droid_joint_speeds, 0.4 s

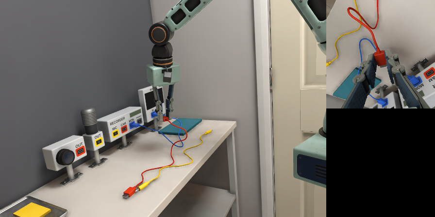R joints -34 22 -4 99 -11 50 50, 514 231 143, 23 -6 -97, 22 97 -1, 20. Torso joints 330. Camera -178 712 360, 80 -55 -23, -59 -80 -13

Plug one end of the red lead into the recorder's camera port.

[0.22, 0.40, 0.24, -0.59, 0.07, 0.08, -0.83, 1.00, 0.000]
